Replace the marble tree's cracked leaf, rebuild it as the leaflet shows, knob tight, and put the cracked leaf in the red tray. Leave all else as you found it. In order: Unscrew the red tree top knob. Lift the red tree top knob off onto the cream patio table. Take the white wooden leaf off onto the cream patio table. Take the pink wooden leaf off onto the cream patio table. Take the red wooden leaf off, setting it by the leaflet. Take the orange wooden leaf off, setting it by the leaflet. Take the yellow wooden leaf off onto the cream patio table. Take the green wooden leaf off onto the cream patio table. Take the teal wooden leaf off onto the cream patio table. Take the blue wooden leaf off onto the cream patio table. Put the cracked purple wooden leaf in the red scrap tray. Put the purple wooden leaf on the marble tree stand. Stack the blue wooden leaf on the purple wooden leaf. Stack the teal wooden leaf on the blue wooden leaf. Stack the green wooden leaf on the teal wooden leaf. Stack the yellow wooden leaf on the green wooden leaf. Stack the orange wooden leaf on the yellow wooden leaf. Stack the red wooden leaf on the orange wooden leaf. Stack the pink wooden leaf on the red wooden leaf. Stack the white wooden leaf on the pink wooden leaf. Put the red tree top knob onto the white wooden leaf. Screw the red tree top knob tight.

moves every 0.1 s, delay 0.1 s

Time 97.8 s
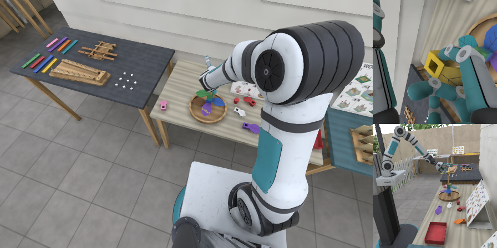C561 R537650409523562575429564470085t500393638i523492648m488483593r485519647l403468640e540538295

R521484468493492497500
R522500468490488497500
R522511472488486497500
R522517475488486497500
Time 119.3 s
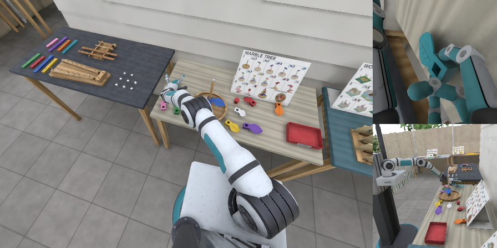C561 R477722451510558581436566461085t500393639i523492648m488483593r485519648l403468640e510621330

R501507499
hold
hold
hold
hold
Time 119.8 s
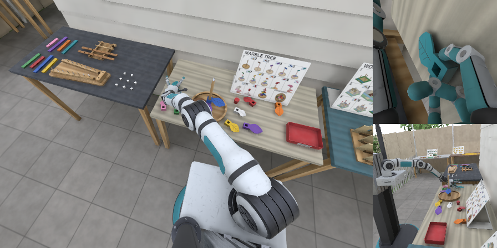C561 R477725451510557581436566461085t500393639i523492648m488483593r485519648l403468640e510626329

hold
R502498498
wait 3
Ri508497499r495507499
hold
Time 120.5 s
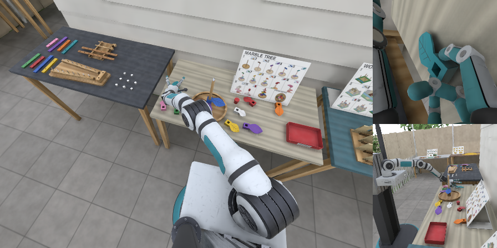C561 R477725451510557581436566461085t500393639i523492648m488483593r485519648l403468640e510626329

hold
Ri510497500r494508500
Ri506498500r497505500
Ri504499500
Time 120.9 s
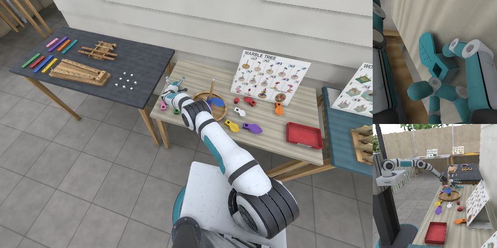C561 R477725451510557581436566461092t500393639i533489647m488483593r479527647l403468640e510626329

Ri501500500
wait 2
R501487499
R501476497
R502465491498499499500
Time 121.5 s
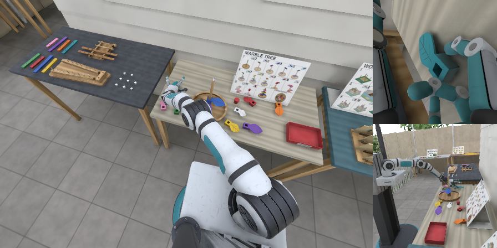C561 R477724451510557581436566461093t500393639i535488647m488483593r478530647l403468640e510624329

R505462482494497497500
R508462471491493496500
R511468462489489495500
R513474459488487494500
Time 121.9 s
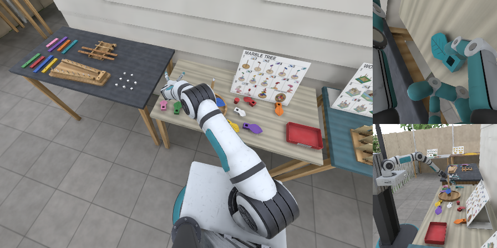C561 R479709444507562578441566453093t500393639i535488647m488483593r478530647l403468640e510600329

R514478460488486495500
R514481461488485496500
R515483461489484497500
R517484459489483498500
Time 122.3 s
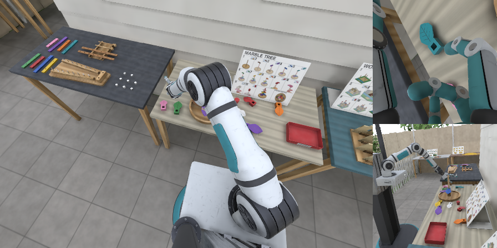C561 R484700427497574567458560432093t500393639i535488647m488483593r478530647l403468640e516577324

R519484458490483499500
R521483457490483500500
R523484454491482501500
R526485452491483502500
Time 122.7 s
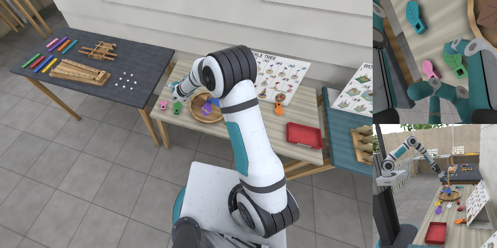C561 R490693410484583553479550416093t500393639i535488647m488483593r478530647l403468640e525561317

R529486451492483503500
R531486453492484504500
R534486455493485506500
R538486458494486507500
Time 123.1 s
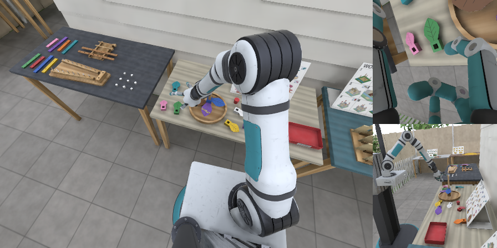C561 R501686390469587538499540408093t500393639i535488647m488483593r478530647l403468640e536548309

R541486462496488508500
R546487468497491508500
R550488476498493509500
R554490488500495510500
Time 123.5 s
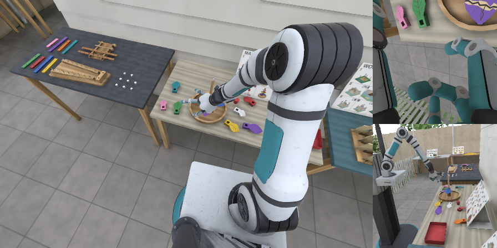C561 R518680374455585527511535407093t500393639i535488647m488483593r478530647l403468640e549541302

R556494500503496511500
R553498513506494511500
R549502525509492510500
R541507534511490508500
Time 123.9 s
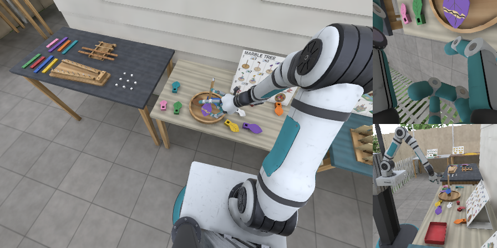C561 R540677374440576526513541409093t500393639i535488647m488483593r478530647l403468640e565544305

R533511540512489507500
R523515544512489505500
R514518546511490503500
R502521540509492501500
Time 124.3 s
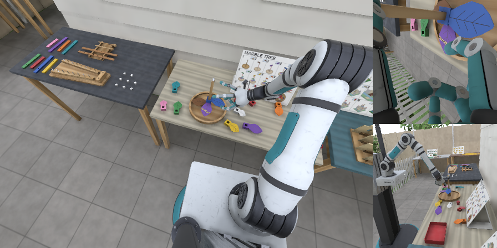C561 R554682391428564526521557420093t500393639i535488647m488483593r478530647l403468640e577560317

R492521531506494500500
R487518520503496499500
R487513511502498499500
R492506504
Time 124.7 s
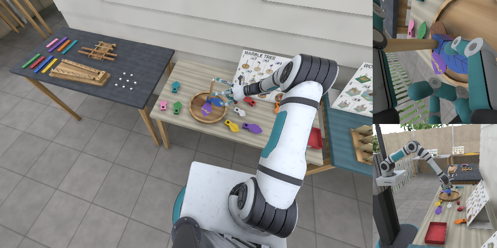C561 R552691405425562524529563428093t500393639i535488647m488483593r478530647l403468640e578575327

hold
R500499499500500500500
hold
hold
